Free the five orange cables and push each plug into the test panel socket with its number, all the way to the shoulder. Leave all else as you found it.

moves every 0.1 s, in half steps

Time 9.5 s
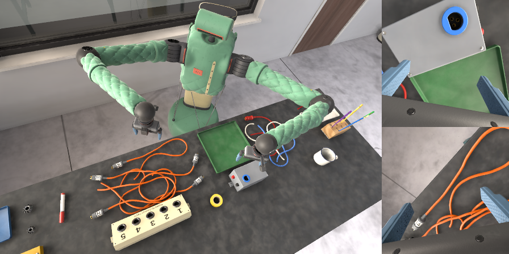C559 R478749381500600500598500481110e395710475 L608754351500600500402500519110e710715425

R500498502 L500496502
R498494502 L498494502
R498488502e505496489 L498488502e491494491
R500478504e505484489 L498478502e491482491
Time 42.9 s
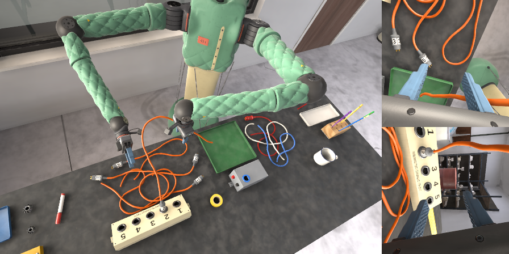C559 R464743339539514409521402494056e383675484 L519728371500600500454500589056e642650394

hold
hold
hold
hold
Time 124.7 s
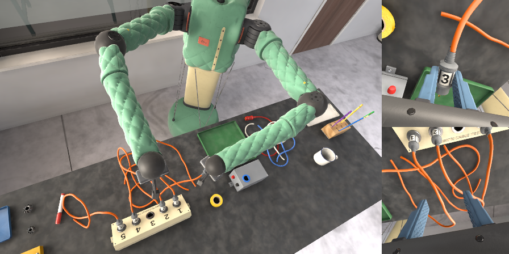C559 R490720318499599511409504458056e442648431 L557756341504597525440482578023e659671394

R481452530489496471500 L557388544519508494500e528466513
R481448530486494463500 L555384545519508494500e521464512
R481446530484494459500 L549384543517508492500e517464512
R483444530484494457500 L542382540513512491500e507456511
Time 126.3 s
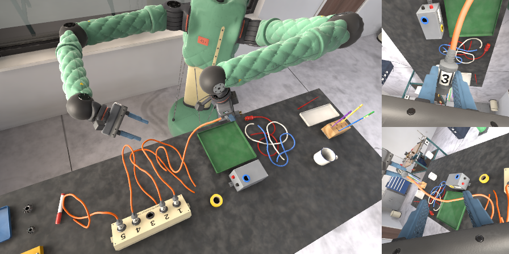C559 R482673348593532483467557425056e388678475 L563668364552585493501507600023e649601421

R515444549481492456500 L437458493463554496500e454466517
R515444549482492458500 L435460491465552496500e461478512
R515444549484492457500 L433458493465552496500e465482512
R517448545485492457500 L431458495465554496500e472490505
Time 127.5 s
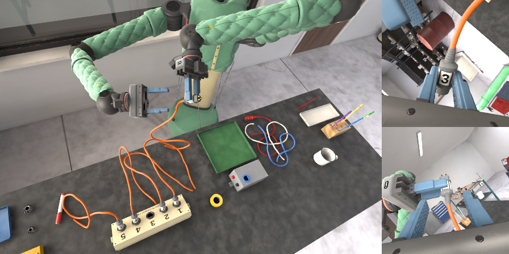C559 R502648364596473492505546411056e391702473 L523645362506545411580551531023e641588431

hold
R502498502
hold
hold
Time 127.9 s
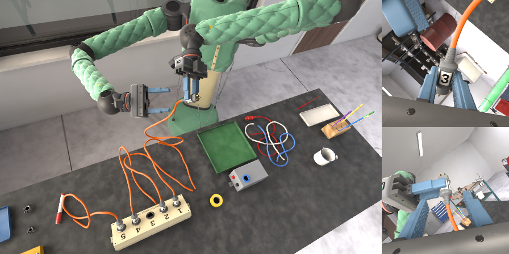C559 R503648364596473492505546411056e391702472 L521645362503544410581552528023e641588431

hold
R506496501 L506498503
L506498503
R506496503 L506496501
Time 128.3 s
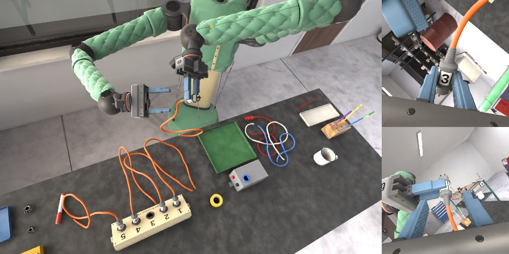C559 R504648364596473492505546411056e391702472 L522645362503544410581552528023e642588431

R504496504
hold
hold
hold
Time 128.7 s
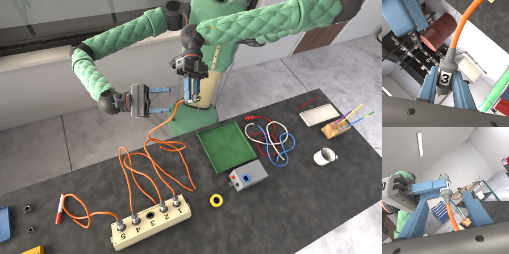C559 R504648364596473492505546411056e391702472 L522645362503544410581552528023e642588431

hold
hold
hold
hold
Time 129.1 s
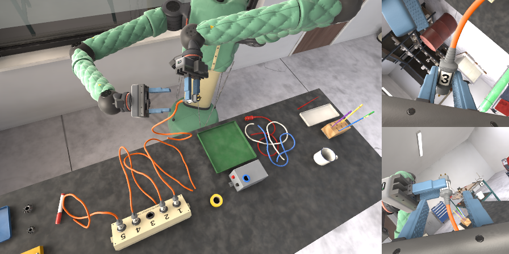C559 R504648364596473492505546411056e391702472 L522645362503544410581552528023e642588431

hold
hold
hold
hold
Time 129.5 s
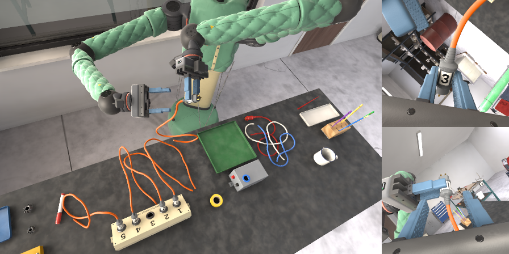C559 R504648364596473492505546411056e391702472 L522645362503544410581552528023e642588431

hold
hold
hold
hold
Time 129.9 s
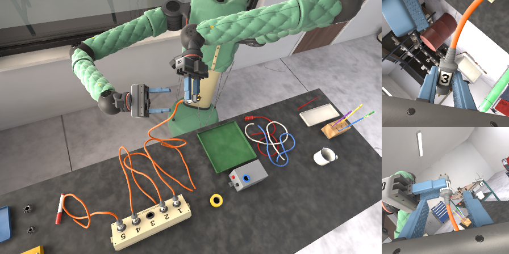C559 R504648364596473492505546411056e391702472 L522645362503544410581552528023e642588431

hold
hold
hold
hold
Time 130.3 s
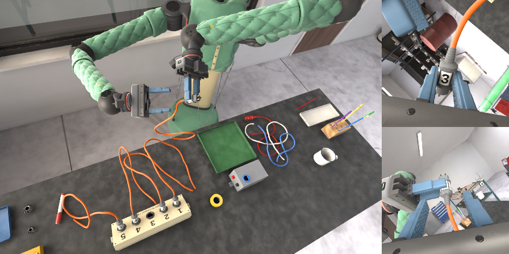C559 R504648364596473492505546411056e391702472 L522645362503544410581552528023e642588431

hold
R523498506500498500490
R541500508500498502500
R553498509e519498472
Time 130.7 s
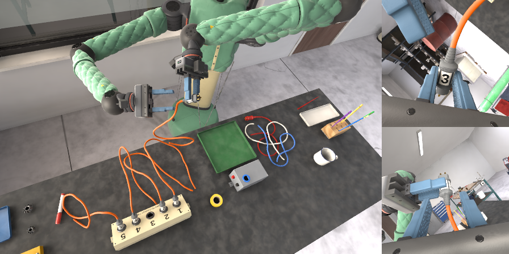C559 R507648364596473493506546411046e392702470 L522645362503544410581552528023e642588431

R555494508500498502500e519494472
R551492505
R542488502
R530490501
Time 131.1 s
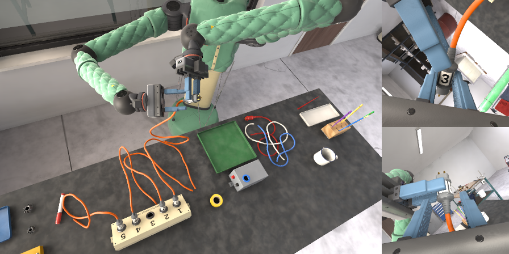C559 R517648365596474494507546412046e395700466 L522645362503544410581552528023e642588431

R520492502
hold
L502496504
R504496502502500500460
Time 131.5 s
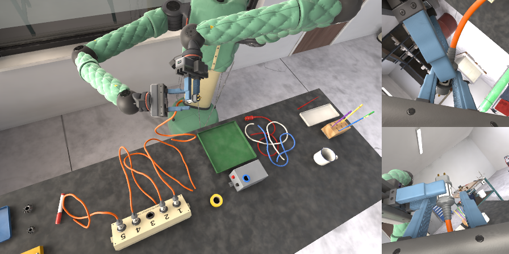C559 R520647365596474493506546411046e396700465 L522645362503544410581552528023e642588431

R504496502502500500460
R504496502500500500460
R502496502498500500460
R502498502500500500472
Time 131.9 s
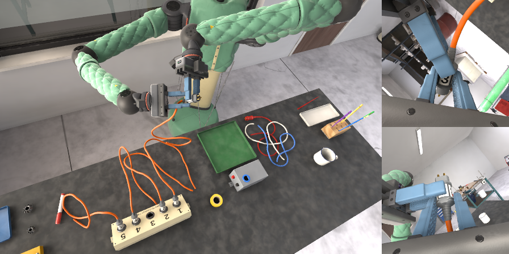C559 R521647364596474493507547412028e396700464 L522645362503544410581552528023e642588431

hold
hold
hold
hold
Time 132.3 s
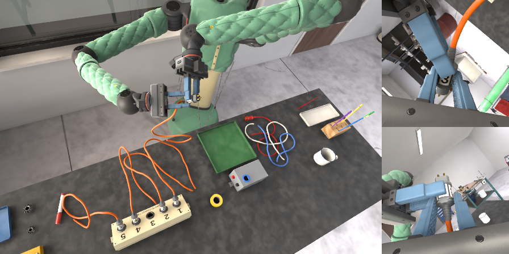C559 R520647364596474493507547412027e396700465 L522645362503544410581552528023e642588431

hold
hold
hold
hold
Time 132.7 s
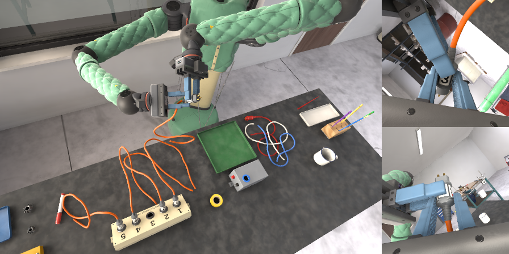C559 R521647364596474493507547412027e396700464 L522645362503544410581552528023e642588431

hold
hold
hold
hold
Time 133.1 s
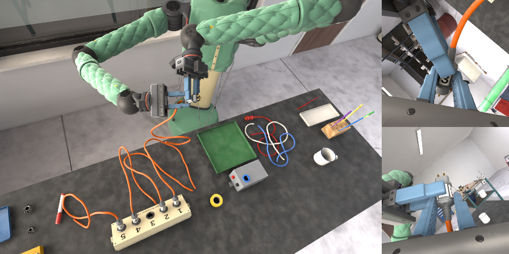C559 R520647364596474493507547412027e396700464 L522645362503544410581552528023e642588431

hold
hold
hold
hold
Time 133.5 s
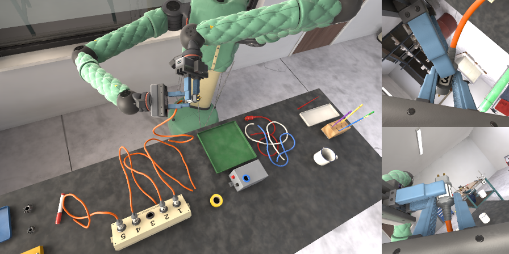C559 R521647364596474493507547412027e396700464 L522645362503544410581552528023e642588431

hold
hold
hold
hold
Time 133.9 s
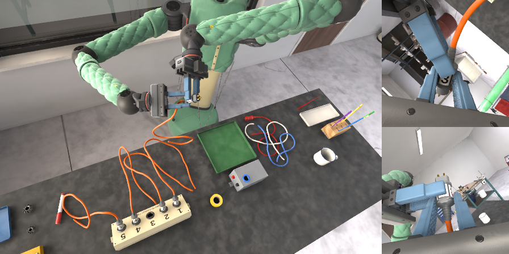C559 R521647364596474493507547412027e396700464 L522645362503544410581552528023e642588431

hold
hold
hold
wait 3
L504496504498500500523
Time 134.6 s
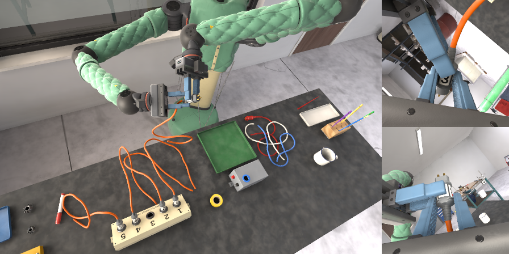C559 R521647364596474493507547412027e396700464 L522645362503544410581552528023e642588431

hold
hold
hold
hold
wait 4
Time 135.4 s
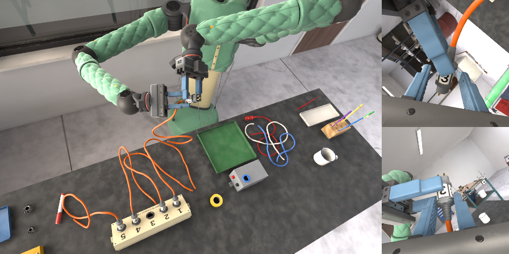C559 R520647364596474493507547412027e396700465 L522644362503543410581552528046e642588431

hold
L503492510
L504484524
L508474537
L511468549502500502500
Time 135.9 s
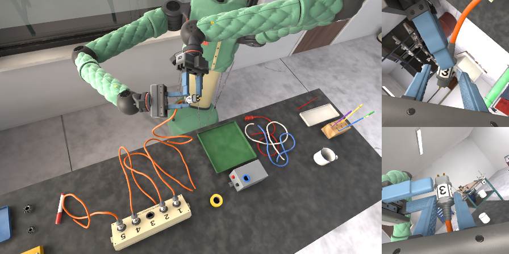C559 R520647364596474493507547412027e396700465 L522642366503543410581552528046e643586433

R497506492499500508500 L518468554504500502540e510490515
R483528470498500522500 L524468560506500501540e518488518
R469550449500502536500 L532472561508500503540e530494515
R457566434503502546500 L540476556511500505540e539502512
